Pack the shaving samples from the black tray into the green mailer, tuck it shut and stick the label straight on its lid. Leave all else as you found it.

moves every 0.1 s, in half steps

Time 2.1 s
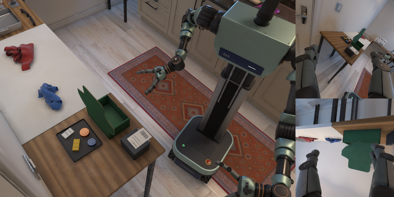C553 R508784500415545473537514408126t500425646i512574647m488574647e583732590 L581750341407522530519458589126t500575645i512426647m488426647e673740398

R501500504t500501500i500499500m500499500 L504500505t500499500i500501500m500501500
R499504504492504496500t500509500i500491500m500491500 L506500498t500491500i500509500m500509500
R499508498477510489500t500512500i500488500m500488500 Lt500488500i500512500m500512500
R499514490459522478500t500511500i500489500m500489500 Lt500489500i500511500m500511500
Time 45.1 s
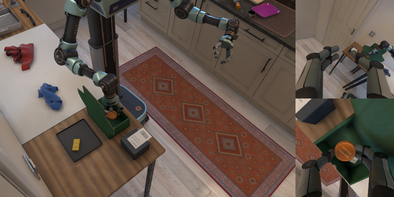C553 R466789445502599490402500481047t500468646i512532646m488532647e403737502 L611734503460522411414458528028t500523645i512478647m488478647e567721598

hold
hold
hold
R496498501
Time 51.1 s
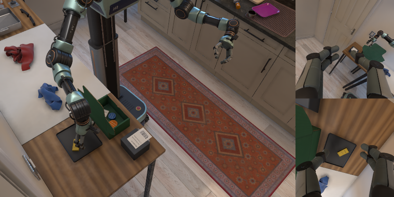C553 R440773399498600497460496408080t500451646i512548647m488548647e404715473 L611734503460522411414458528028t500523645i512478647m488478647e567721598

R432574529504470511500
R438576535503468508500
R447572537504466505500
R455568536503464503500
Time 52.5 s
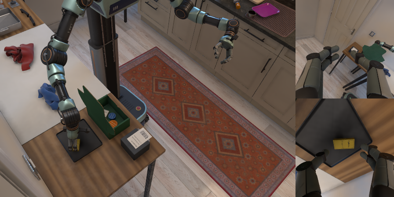C553 R419803411490600499504499400080t500451646i512548647m488548647e395721482 L611734503460522411414458528028t500523645i512478647m488478647e567721598

hold
hold
R499522503501500502500
R499544504
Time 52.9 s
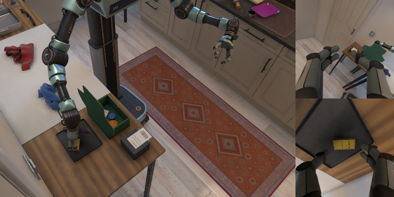C553 R419806411490599500504500400080t500451646i512548647m488548647e397721482 L611733503460522411414458528028t500523645i512478647m488478647e567721598

R501552504
R499542503500502500500
R499524503
R501506502
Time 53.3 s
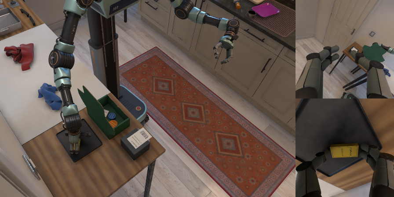C553 R419814411490599500503500400080t500451646i512548647m488548647e404725482 L611734503460522411414458528028t500523645i512478647m488478647e567721598

hold
Rt500505500i500496500m500496500
Rt500513500i500488500m500488500
Ri500488500
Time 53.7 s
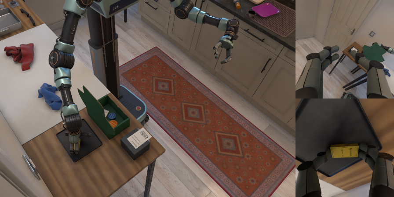C553 R419814411490599500503500400066t500458646i512542647m488541647e404725482 L611734503460522411414458528028t500523645i512478647m488478647e567721598

Rt500509500i500490500m500490500
Rt500500499i500500499m500500499
Rt500504499i500498500m500498500
Rt500508499i500496500m500496500
Rm500495500
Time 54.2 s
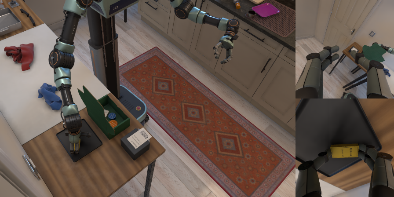C553 R419814411490599500503500400064t500459646i512541646m488541647e404725482 L611734503460522411414458528028t500523645i512478647m488478647e567721598

Rt500510499i500492499m500492499 L499498503
Rm500491499
hold
R499492503
R502470499
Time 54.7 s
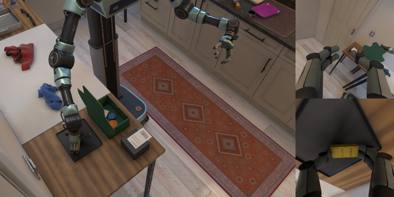C553 R419814411490599500503500400063t500460646i512540646m488540647e404725482 L611734503460522411414458528028t500523645i512478647m488478647e567721598

R506444494
R523428475
R546424455501500497500
R561428444503500495500
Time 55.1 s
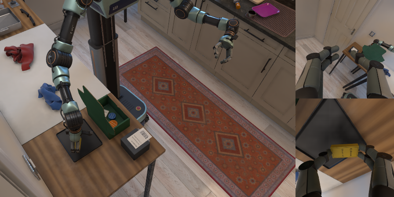C553 R424800405490600500503500400063t500460646i512540646m488540647e404721478 L611733503460522411414458528028t500523645i512478647m488478647e567721598

R570434443502500493500
R574434450499496492500
R575432458499494490500
R576430470498494488500
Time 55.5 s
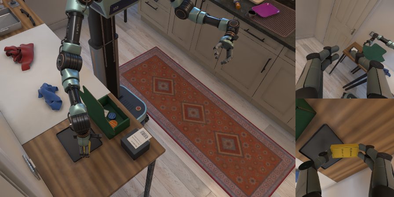C553 R438788394495600501505501400063t500460646i512540646m488540647e418716469 L611734503460522411414458528028t500523645i512478647m488478647e567721598

R580426482496492489500
R579428497496490489500
R582426511496490487500
R577426529496492487500
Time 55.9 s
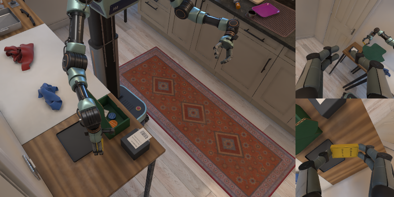C553 R458771391506600498512497401063t500460646i512540646m488540647e424714467 L611734503460522411414458528028t500523645i512478647m488478647e567721598

R571430548496492487500
R561438568494494489500
R551444584493498492500
R536458595494502494500
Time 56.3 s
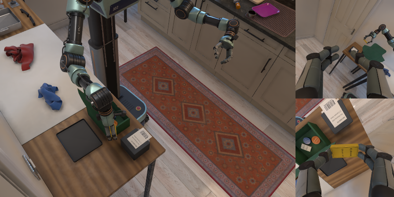C553 R472757404513599494516492402063t500460646i512540646m488540647e419719471 L611734503460522411414458529028t500523645i512478647m488478647e567721598

R524470604495506497500
R510488611496510501500
R499502612497514503500
R486518608498518507500
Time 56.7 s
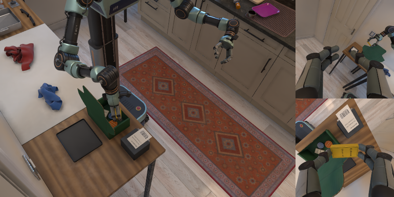C553 R476754427512599488509487401063t500460646i512540646m488540647e409725480 L611734503460522411414458529028t500523645i512478647m488478647e567721598

R474534604501522510500
R463546592504524511500
R456556584506524513500
R452564571510524511500
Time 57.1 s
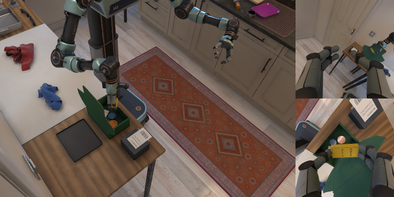C553 R468763448502599488493488401063t500460646i512540646m488540647e402732492 L611734503460522411414458529028t500523645i512478647m488478647e567721598

R448574564513526513500
R444578553513526513500
R444580542514526510500
R451574531513522506500
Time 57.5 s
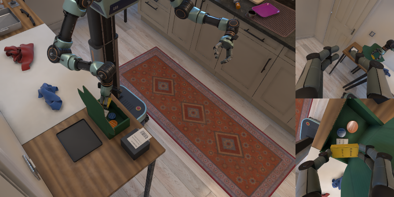C553 R457781459492600498474496403063t500460646i512540646m488540647e394734502 L611734503460522411414458529028t500523645i512478647m488478647e567721598

R460558520510516505500
R478532510505510503500
hold
R499498503
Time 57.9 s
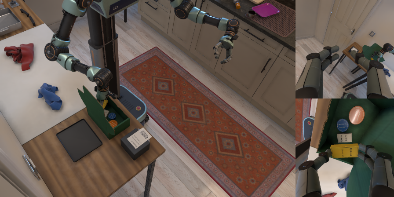C553 R451789462490599504466500406063t500460646i512540646m488540647e391733505 L611734503460522411414458528028t500523645i512478647m488478647e567721598

hold
R499500503
R500518500500498500500
R500540500
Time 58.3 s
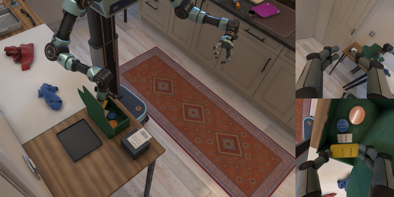C553 R451790462490599504467500406063t500460646i512540646m488540647e392734506 L611734503460522411414458528028t500523645i512478647m488478647e567721598

R498556501
R499562503
R499560503
R500550500
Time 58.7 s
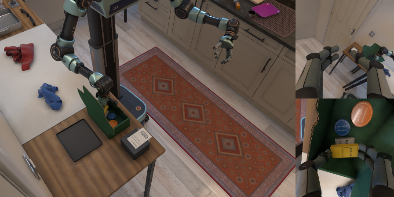C553 R451804462490599504467501405063t500460646i512540646m488540647e397738511 L611734503460522411414458528028t500523645i512478647m488478647e567721598

R498538501
R499526503t500507499i500495500m500494499
R499514503t500502500i500498500m500498500
Rt500499500i500501500m500501500
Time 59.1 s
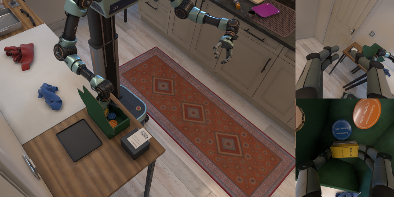C553 R451810462490599504467500406063t500460646i512540646m488540647e399740513 L611734503460522411414458528028t500523645i512478647m488478647e567721598

Rt500498500i500502500m500502500
Rt500497500i500503500m500503500
Rt500496500i500504500m500504500
hold
hold
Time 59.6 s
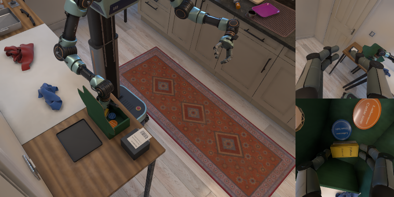C553 R451810462490599504467500405074t500454646i512545646m488545647e399740513 L611734503460522411414458528028t500523645i512478647m488478647e567721598

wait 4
R497500499
hold
hold
hold
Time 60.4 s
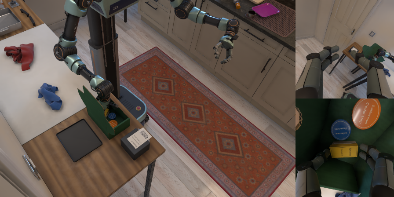C553 R451811462490599504467500405074t500454646i512545646m488545647e399740513 L611734503460522411414458528028t500523645i512478647m488478647e567721598

R499470503 L492504509504504492500
R499438503 L486514515508510485500
R498412501 L474538523512518473500
R501404502499498498500t500504500i500496500m500496500 L464562531519524462500
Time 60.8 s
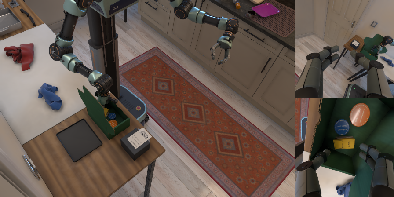C553 R451797462490599503468500405074t500454646i512545646m488545647e395737509 L607740507456535417411469534028t500523645i512478647m488478647e567722599

R511412509501490491500t500512500i500488500m500488500 L457568535523528454500
R526430515503480482500i500488500m500488500 L456556538526528451500
R541452522504468473500t500512500i500488500m500488500 L458548537525526454500
R556464530505460465500t500512500i500488500m500488500 L463546534524526458500
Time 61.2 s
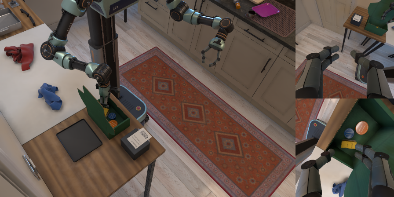C553 R457784464502600504482504402051t500466646i512533646m488533647e388730503 L599752514457561433412490547028t500523645i512478647m488478647e561728601

R566466535508458460500t500508500i500492500m500492500 L470536525519520468500
R571462535510458461500t500504499i500497500m500496500 L478522516512514479500
R575454536508458461500t500504500i500498500m500497500 L488512508507508489500
R579446535506460460500t500503500
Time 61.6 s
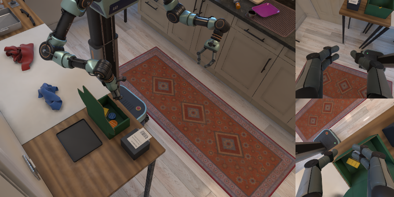C553 R475774473531594516520510403034t500475646i512526646m488525647e387728501 L595759518462574445417500556028t500523645i512478647m488478647e557731600

R579446535505462458500t500506499i500496499m500496499
R577448535505462458500t500501500i500499500m500499500 L499498504
R573452535506462462500t500504499i500497500m500497499
R567456530506466466500t500499500m500499500
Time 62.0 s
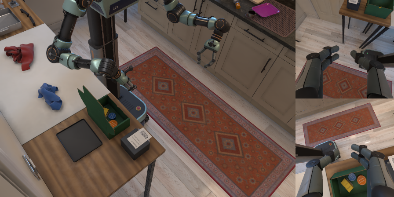C553 R492763480549581531548504413027t500478645i512523646m488523646e395733501 L595758518462574445417500556028t500523645i512478647m488478647e557731600

R552466523506472473500t500502500i500499500m500498500
R535476518504480482500t500498500i500499500m500500501
R516488511
R504494505501498497500
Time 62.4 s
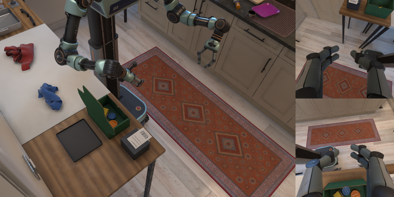C553 R500759483554575539559500419028t500477645i512522646m488522647e403737502 L595759518462574445417499556028t500523645i512478647m488478647e557731600

hold
hold
hold
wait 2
L498498501
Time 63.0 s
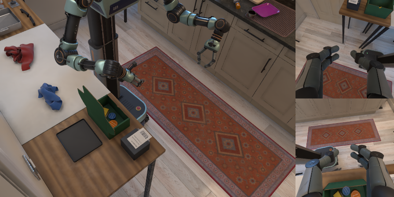C553 R499759483554574539559500419028t500477645i512522646m488522647e403737502 L595759518462574445417500556028t500523645i512478647m488478647e557731600

hold
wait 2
B500501498
B502503494
B503505488
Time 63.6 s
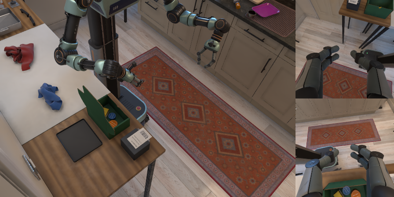C553 R499759483554574539558500419028t500477645i512522646m488522647e403737503 L594758517462574445418500557028t500523645i512478647m488478647e557731599

L501498502 B505508482
B507510475
B509513469
B510515463
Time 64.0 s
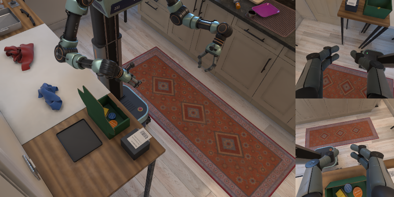C553 R496759481557574535552500415028t500477645i512522646m488522647e402737507 L594758508458574448422500562028t500523645i512478647m488478647e563731593

B512518456
B514520452
B516523446
B517524442
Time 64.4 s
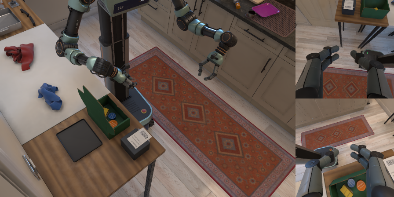C553 R491759479562574526539500408028t500477645i512522646m488522647e402737518 L592758491451574455432500573028t500523645i512478647m488478647e573731580

B518526436
B520529431
B520530428
B521530426
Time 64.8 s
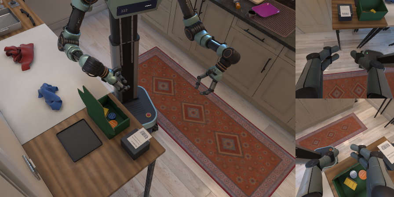C553 R482759474566574514520501402028t500477645i512522646m488522647e403737534 L583759465443575466448499586028t500523645i512478647m488478647e584731560

B522531424
B523532422
B524532419
B526533416
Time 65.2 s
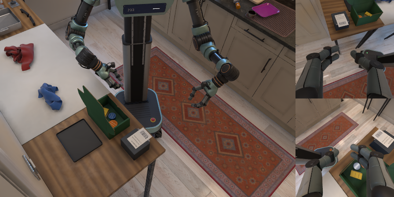C553 R473758476567574497496500400028t500477645i512522646m488522647e409738551 L569758444436574480470500595028t500523645i512478647m488478647e592731533

B527534415
L504500505498500501500 B526533416
B525534414
B524534415
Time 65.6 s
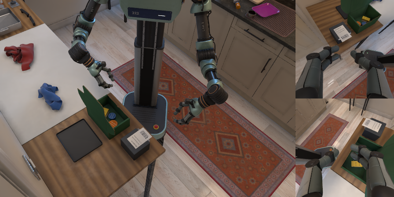C553 R462759477564574480470500405028t500477645i512522646m488522647e420737566 L546758421433574497496500600028t500523645i512478647m488478647e592732502

B524533418
B525533417
B524532421
B523531423
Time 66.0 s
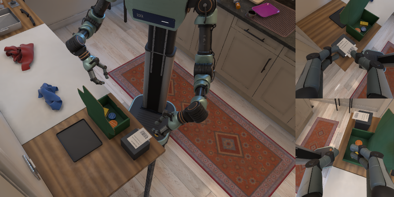C553 R452759481557574465448500415028t500477645i512522646m488522647e433737578 L520758406434574514520500598028t500523645i512478647m488478647e584731474

B522530426
B520529429
B520528431
B518525437
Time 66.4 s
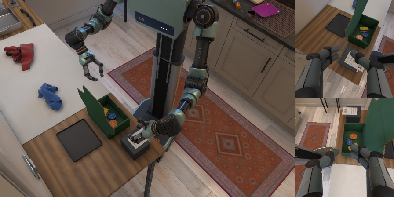C553 R445759487548574454431500428028t500477645i512522646m488522647e447737586 L495758399439574527541500591028t500523645i512478647m488478647e573732451

B516524441
B513522446
B512519452
B511517459
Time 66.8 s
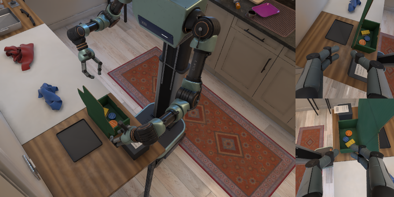C553 R440759491540574447420501440028t500477645i512522646m488522647e458736592 L475759396444574538556500583028t500523645i512478647m488478647e561732437

B510515464
B508512470
B507510476
B506508483
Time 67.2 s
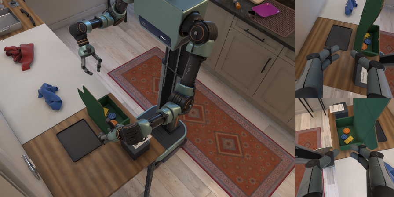C553 R439758495535574443415500448028t500477645i512522646m488522647e466736594 L465758398448574542563500578028t500523645i512478647m488478647e553733430

B504505489
L503500501
hold
hold
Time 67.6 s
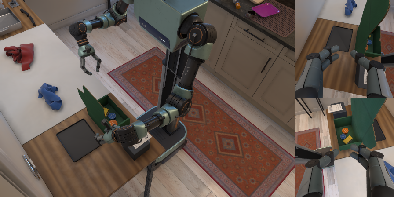C553 R438759495534574442413500450028t500477645i512522646m488522647e467736594 L461758397449574544565500576028t500523645i512478647m488478647e551733428

hold
hold
hold
hold
